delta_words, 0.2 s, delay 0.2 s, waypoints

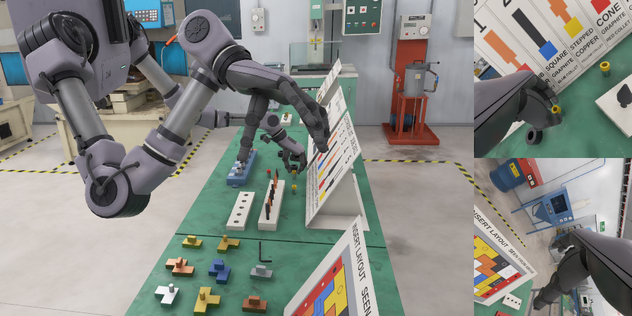R 53 197 513, 1 82 -58, 95 -19 -25, 96, tips 15 -12 123, 26 105 124, 5 106 125, -16 106 122, -40 102 103. L 192 626 1384, 0 100 1, -96 -1 28, 20, tips 15 -30 125, 22 -66 125, 5 -64 125, -11 -40 66, -27 -38 59. Base. Camera 666, -2 38 93, 100 6 0

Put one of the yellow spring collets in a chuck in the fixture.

R right 0 L down 4 tipnear 1 close 20t500492500i500507500m500508500r500500500l499500500 B500499500
